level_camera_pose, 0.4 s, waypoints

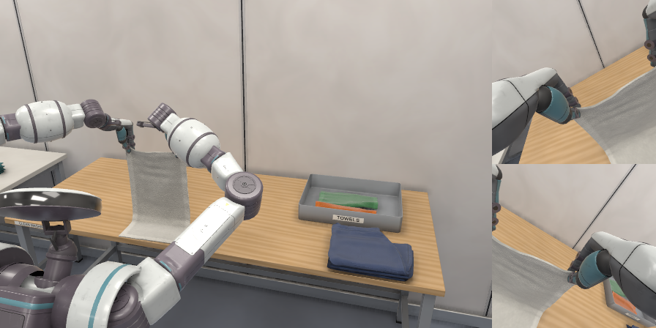R -286 639 1625, 3 98 20, 28 -20 94, 0, tips 22 46 154, 29 64 155, 6 63 154. L -505 641 1688, 12 98 18, -28 21 -94, 0, tips 22 -47 154, 31 -64 155, 6 -61 154. Base. Camera 1799, -1 40 92, 100 2 0
R428660656503598520528480594000t500500500i500500500m500500500 L374660672512598518472521406000t500500500i500500500m500500500 B500500500

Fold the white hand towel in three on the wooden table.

R428660656503598520528480594001t502522492i499485494m501494498 Lt501479493i498516494m501505498
